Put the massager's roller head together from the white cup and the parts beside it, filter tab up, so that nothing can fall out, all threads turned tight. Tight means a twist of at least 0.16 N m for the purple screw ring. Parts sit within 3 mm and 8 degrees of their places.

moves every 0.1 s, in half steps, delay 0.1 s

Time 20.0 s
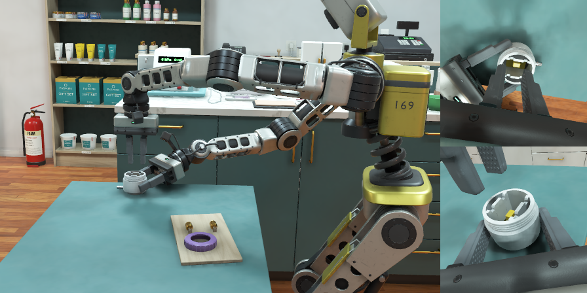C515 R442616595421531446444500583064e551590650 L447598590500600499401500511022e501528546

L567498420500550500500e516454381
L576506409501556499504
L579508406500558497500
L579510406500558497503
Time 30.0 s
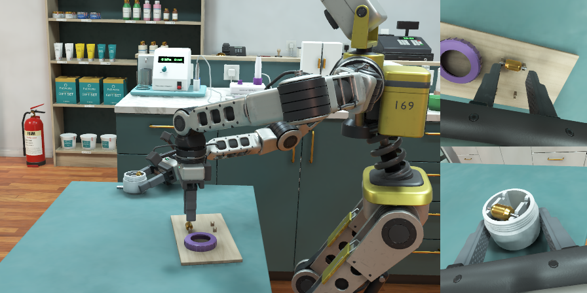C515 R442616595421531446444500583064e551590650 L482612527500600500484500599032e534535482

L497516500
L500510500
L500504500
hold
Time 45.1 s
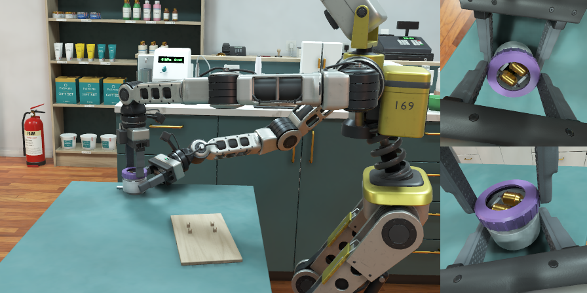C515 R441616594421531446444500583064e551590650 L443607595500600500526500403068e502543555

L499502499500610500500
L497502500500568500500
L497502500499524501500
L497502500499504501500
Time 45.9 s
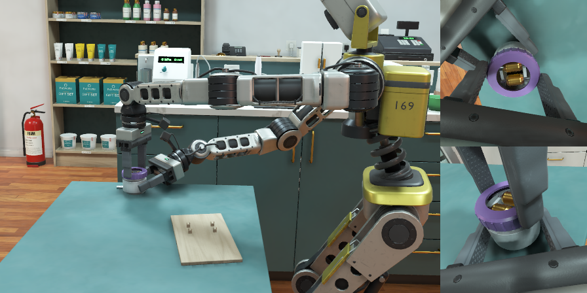C515 R441616595421531447444500583064e551590650 L443607595500600500463500407068e502543555

hold
L499502499499498501500
hold
L499498501500492500500
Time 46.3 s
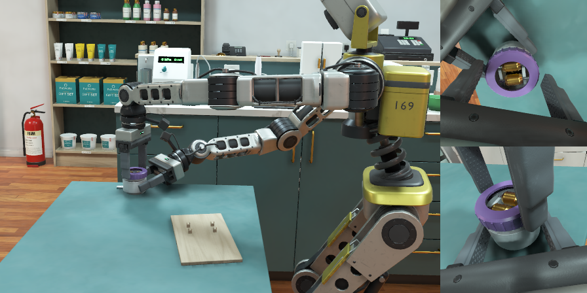C515 R441616595421531446444500583064e551590650 L442607595500600500464500407079e502543555

L500500500500452500500
L501500501500410500500
L500498500500390500500
L500498500500386500500
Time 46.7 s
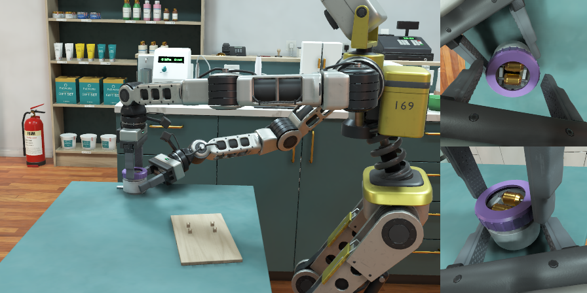C515 R442616595421531446444500583064e551590650 L442607595500600500497500400079e502543555

L500500500500386500500e500490503
L500500500500386500500
L499498501500384503500
L500500500501384501500
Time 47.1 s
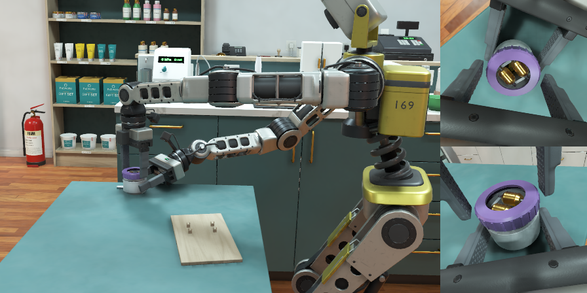C515 R442616595421531446444500583064e551590650 L442607595500600500580500440079e502542556

L500498500500386500500
L500500500500386500500
L501500501500386500500
L499500499500386500500
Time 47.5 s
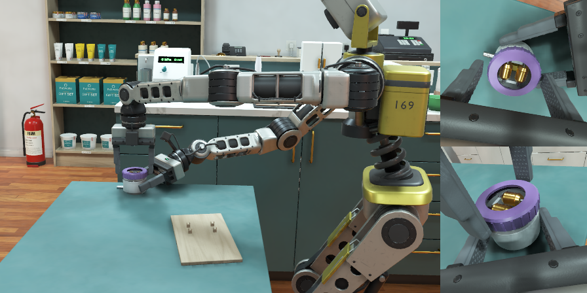C515 R442616595421531446444500583064e551590650 L442607595500600500598500522079e502541556

L500500500500386500500
L500500500500386500500
L500500500499386501500
L500500500499384501500
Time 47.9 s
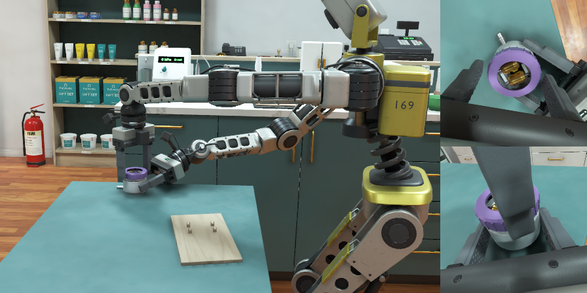C515 R442616595421531446444500583064e551590650 L442607595500600500548500588079e502541556

L501500501500386500500
L500500500500386500500
L500500500500386500500
L500500500500386500500
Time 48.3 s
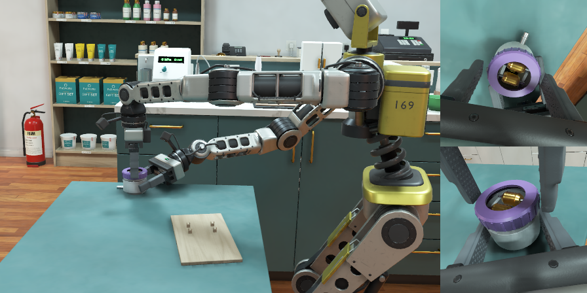C515 R442616595421531446444500583064e551590650 L442607595500600500475500597079e502541556

L500500500499386501500
L500500500499392501494
L500500500500432500500
L500500500500476500494
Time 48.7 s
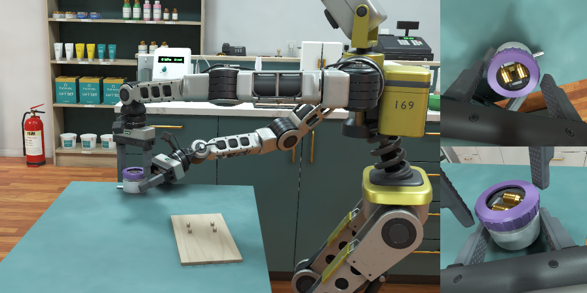C515 R442616595421531446444500583064e551590650 L442607595500600499411500546072e502541557

hold
L501500501501500501494
hold
L500500500500508500500
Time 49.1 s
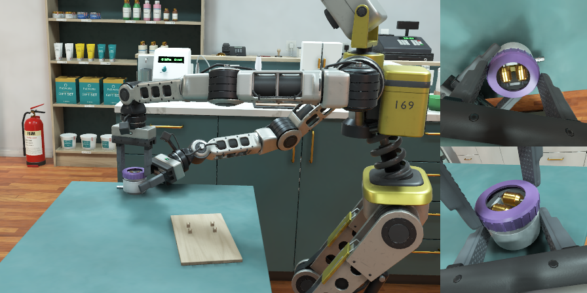C515 R442616595421531446444500583064e551590651 L442607595500600500407500536068e502541555

L499500501500548500500
L499500501501592499500
L500500500501612499500
L500500500500614500500
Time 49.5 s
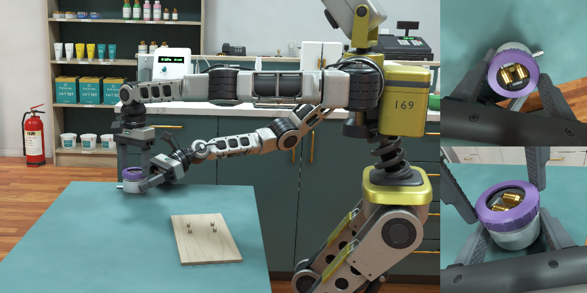C515 R442616595421531447444500583064e551590650 L442607595500600500432500574068e502541556

L501500501500614500500
L500500500500614500500
L501500499500616500500
L501500499500616500500
